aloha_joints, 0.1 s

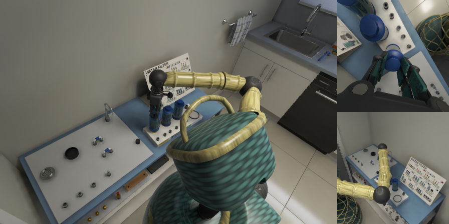R joints 100 48 90 119 99 93 -161, 628 -142 202, 0 0 -100, -79 61 0, 35. Torso joints 552. Camera -1 203 986, 56 -39 -73, -46 -88 11
[1.743, 0.836, 1.564, 2.077, 1.730, 1.626, -2.809, 0.31, 0.552]

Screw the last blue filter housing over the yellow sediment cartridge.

[1.737, 0.837, 1.558, 2.081, 1.722, 1.618, -2.809, 0.19, 0.552]
